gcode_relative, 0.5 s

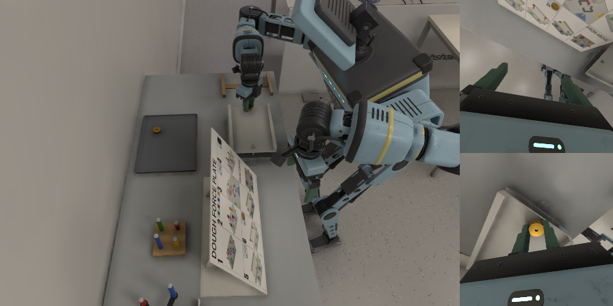R 413 -166 79, 0 1 -100, -80 -60 0, 27. L 435 348 288, 0 0 -100, 0 -100 0, 110. Base. Camera 730 787 1006, -15 -61 -77, -97 25 -1

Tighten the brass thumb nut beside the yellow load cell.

T1 G91 G1 X-0.4 Y-0.4 Z-0.2 A-0.6 B0.3 C-56.2 S0.1
